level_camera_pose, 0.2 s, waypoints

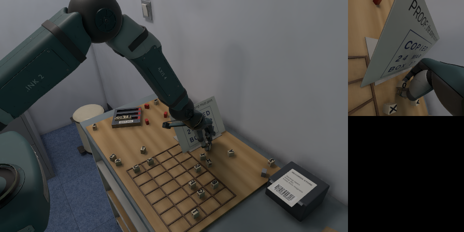R 87 621 679, 24 95 -20, 47 7 88, 9, tips 15 28 124, 15 61 125, 6 44 72. Base. Camera 655, -4 58 81, 100 6 0
R522655420524595480547507588009t500500500i500500500m500500500 B500500500

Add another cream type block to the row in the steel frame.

R522654420523595480547507588006t500502499i500498500m500500499
